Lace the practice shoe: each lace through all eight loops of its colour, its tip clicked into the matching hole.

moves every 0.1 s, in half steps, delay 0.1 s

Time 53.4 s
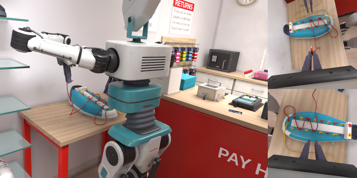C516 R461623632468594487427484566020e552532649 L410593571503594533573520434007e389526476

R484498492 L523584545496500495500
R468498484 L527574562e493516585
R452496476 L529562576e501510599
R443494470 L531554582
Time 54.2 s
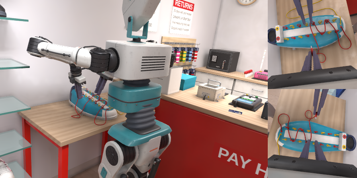C516 R444621623468594487426485566020e534531647 L422624599507595529573515434007e390536514

R465528484e459520488 L517514540
R481532492e478522494 L515508524
R493522498e490512497 L514502519
L512498516
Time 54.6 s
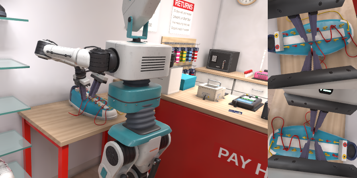C516 R436627619469594488426484566020e524535644 L426628609507595530573516434007e393539523

L508498507
hold
L500500500
hold
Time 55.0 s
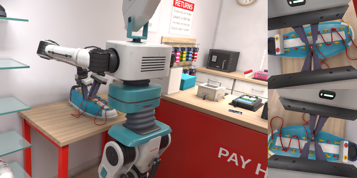C516 R436628619468594488426484566020e524535644 L428628611507595530573516434007e394539526

hold
hold
hold
R500500503
L502500503
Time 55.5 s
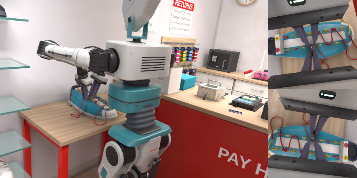C516 R436628619468594488426484566020e524535644 L428628611507595530573516434007e394539526

L505500506
L509500508
L509500508
L507500510
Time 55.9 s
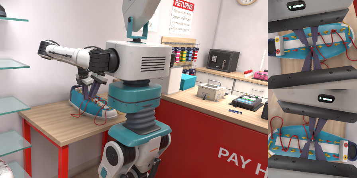C516 R435628619468594488427484566020e524535644 L429628612507595530573516434007e395539527

L506500508
L508500507
hold
hold
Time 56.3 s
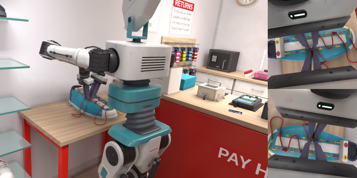C516 R435628619468594488427484566020e524535644 L431628614507595530573516434007e396539529

hold
R500500500500500500480
hold
hold
hold
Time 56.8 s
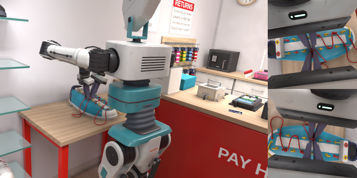C516 R436628619468594488426484566008e524535644 L431628614507595530573516434007e396539529

hold
hold
hold
hold
L500500500500500500513
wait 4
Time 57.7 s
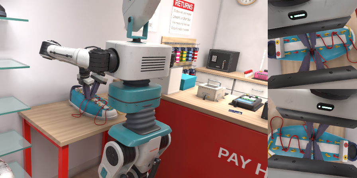C516 R435628619468594488426484566007e524535644 L431628614507595530573516434020e396539529

hold
R505500504 L500494500
R511500512 L502484499
R518500517 L504476499
R520498520 L507470500
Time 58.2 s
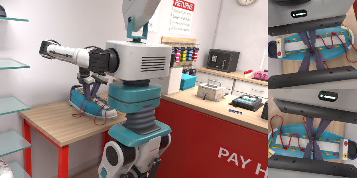C516 R437627621468594488427484566007e526535644 L431626614507595530573516434020e396539529

R520488517 L513472508498500501500
R518474514497500500500 L524480522
R516472511 L530490530
R513478508498498501500 L525502526e520496530
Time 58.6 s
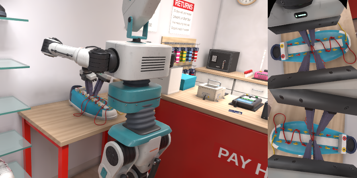C516 R441624625468594487427484566007e531534646 L435621617506595530573516434020e398536531

R508486504 L516506518
L507502510
hold
R500500500
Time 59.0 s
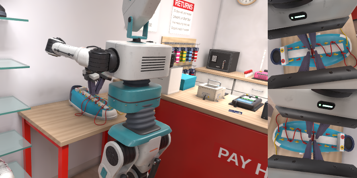C516 R443621626468594486426484565007e534533647 L438621620506595530573516434020e401536536

L499500498500500500480
hold
hold
hold
hold
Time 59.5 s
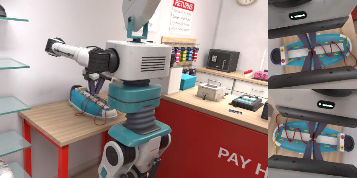C516 R443621626468594486426484565007e534533647 L438621620506595530573516434008e401536536

hold
hold
hold
R500500500500500500513
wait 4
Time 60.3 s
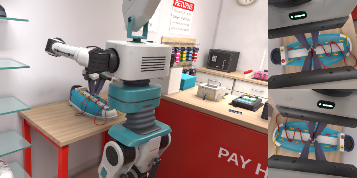C516 R443621626468594486426484566020e534533647 L438621620506595530573516434007e401536536

hold
R498500514 L492500506498498501500
R493498538497500502500 L475496516498498504500
R490498550495500504500 L465500524498500504500
R487502547495500504500e501514502 L466508525497500502500
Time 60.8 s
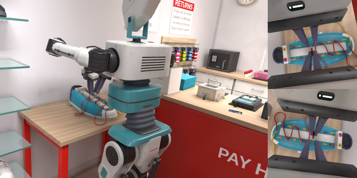C516 R442621631467593485426485566020e535534647 L434621622504596529574516434007e401536537

R488510534498500504500e497512500 L476516521497500502500
R490520517498498504500e500518500 L487520512498500504500
R494524505495498504500e500518500 L496516508498498504500
R496520501496500505500e498516501 L503508508496498505500
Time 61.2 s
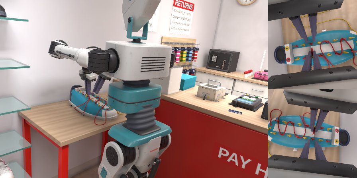C516 R440624637465592482426485565020e535538647 L430624626502596526573516434007e404539540

R497514500498500504500 L508506507
R498506501497500502500 L510504510497500502500
R499502498497500502500 L506502508497500502500
hold
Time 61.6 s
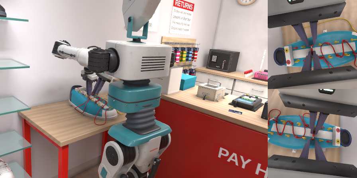C516 R439627637462590479426485566020e535541647 L431626628500597523573516434007e407539544

R500500500
hold
hold
hold
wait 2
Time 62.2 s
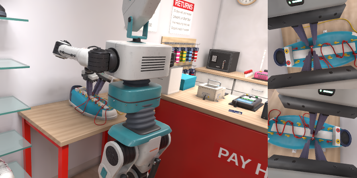C516 R439627637462590479426484566020e536541648 L431625628499597523573516434007e408539544

L502500503
L506500505
L509500508
L509500508
L508502507
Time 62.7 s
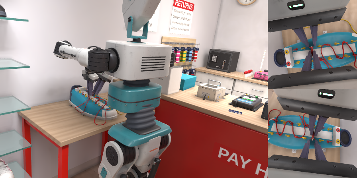C516 R439627637462590479426484566020e536541648 L432625629499597523573516434007e409539545

L506502508
L507500510
hold
L501500502
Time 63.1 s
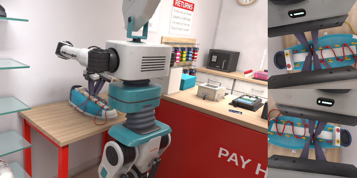C516 R439627637462590479426484566020e536541648 L434626631500597523573516434007e410540547

R500500500500500500480
hold
L500500500
hold
hold
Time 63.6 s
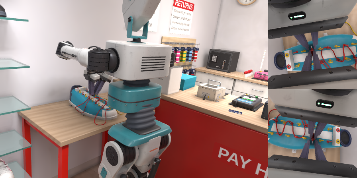C516 R439627637462590479426484566019e536541648 L434626631499597523573516434007e410540547

R500500500
hold
hold
L500500500500500500513
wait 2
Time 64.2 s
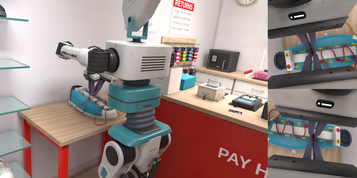C516 R439627637462590479426484566007e536541648 L434626631499597523573516434008e410540547

hold
R502500503 L500496500
R510500510 L502486499502500499500
R516500515 L503476498505500496500
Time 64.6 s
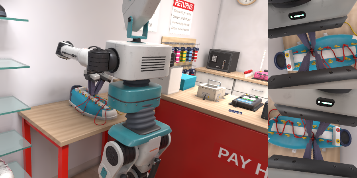C516 R439627637462590479426484566007e536541648 L434625631500597523573516434020e410540547

R520500520 L507470500504500495500
R521492522502500499500 L513474508504500495500
R524474522505502496500 L526484525505502496500e514492512
R523464518508502491500 L534494535505502496500
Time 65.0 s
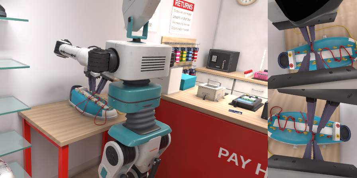C516 R444625642462590480426484566007e540542648 L437619632503596527574516434020e409538545

R518472511510502490500e502466499 L530502533505502496500
R510484507507502492500e496472498 L518508521504500495500
R505494504504500495500 L507506510
L502502503
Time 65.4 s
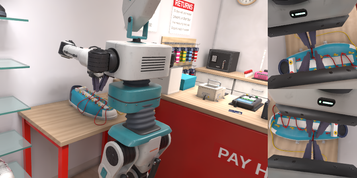C516 R447620644467593486427484566007e541535648 L442620638506595529574516434020e413539550

hold
L500500500501500502480
hold
hold
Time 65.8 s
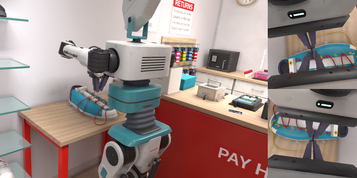C516 R447620644468594486426485566007e541535648 L442620639505595530574516434020e413539550

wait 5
R500500500500500500513
hold
hold
hold
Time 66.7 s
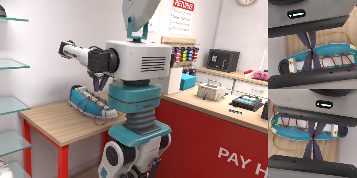C516 R447620644468594486426485566007e541535648 L442620639505595530574516434007e413539550

hold
hold
R496500498 L491500492
R491498494 L470498473
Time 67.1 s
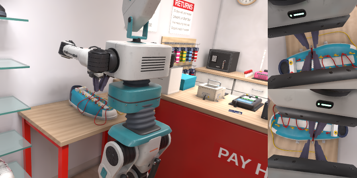C516 R447620644468594486426485566020e541535648 L442620638505595530574517434007e413539550

R475494486 L445496453
R451490474 L427494442
R434488465 L417494439499502498500e447492435
R423490460 L417498439e453490433
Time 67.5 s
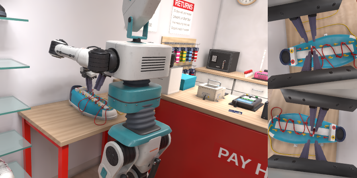C516 R439618640468594486426485566020e535535647 L429619628505595530574517434007e404538540

R424496462 L423506447
R439508468 L439520468
R457518479 L457528489
R476526491503500500500e472506486 L476526505
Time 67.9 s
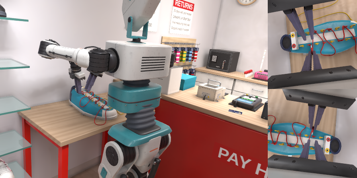C516 R425619632469594486426485566020e520536642 L414622619507595530573516434007e395538527

R488528497 L493520510
R494522499 L505510514
R498516501 L511504514
R497508500 L512502513502500499500
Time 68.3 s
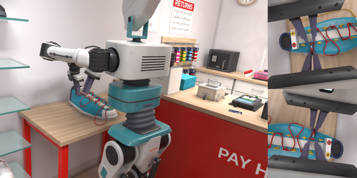C516 R422624632469594487426484566020e515539640 L412625621506595530573516434007e396541529

L510502510
L505500506
hold
hold
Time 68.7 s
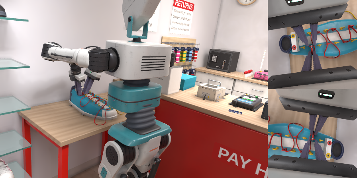C516 R422625631468594487426484566020e515539639 L414625623507595530573516434007e397542531

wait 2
R501500502
L501500502
L504500505
L506500508
L509500508
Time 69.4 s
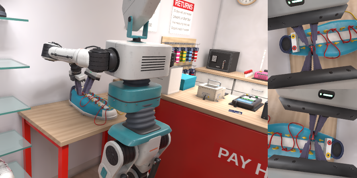C516 R422625632468594487426484566020e515539640 L415625623507595530573516434007e398542531

L509502508
L507502510
L507500510
L506500505
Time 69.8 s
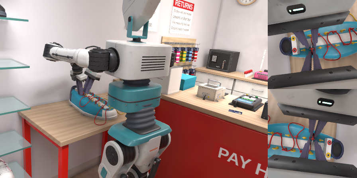C516 R422625632468594487426484566020e515539640 L416625625507595530573516434007e399542533

hold
hold
R500500500500500500480
hold
hold
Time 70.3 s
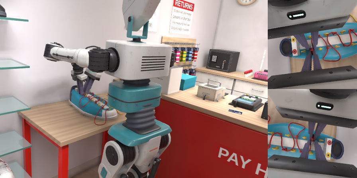C516 R422625632468594487426484566020e515539640 L417625626507595530573516434007e399542534

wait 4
R500500500
hold
hold
L500500500500500500513
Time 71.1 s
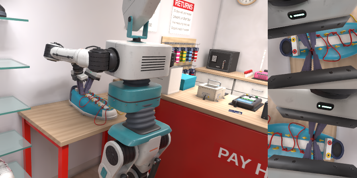C516 R422625632468594487426484566007e515539640 L417625626507595531573516434007e399542534

hold
hold
hold
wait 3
R506500505 L500494500
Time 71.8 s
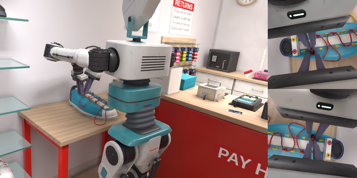C516 R422625632468594487426484566007e515539640 L417625626507595531573516434020e399542534

R512500513 L502482499
R517498520 L504472499
R521496522 L508470501498500501500
R519488518494500505500 L516476511
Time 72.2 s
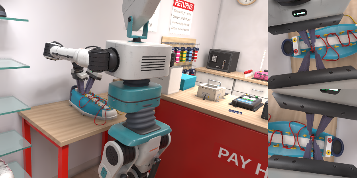C516 R424624634468594487426484566007e518539641 L417622626507595531573516434020e399540533

R514474512488498511500 L526482525
R513474508484496515500 L527492530e523492530
R510480507482496516500 L525502526
R508486507486498511500 L515506516
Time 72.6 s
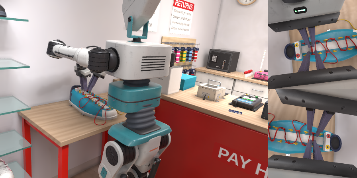C516 R428620637462590480426484566007e526541645 L422618630506595530573516434020e402538538

L505504506
L498500501500498500500
L500500500500498500480
hold
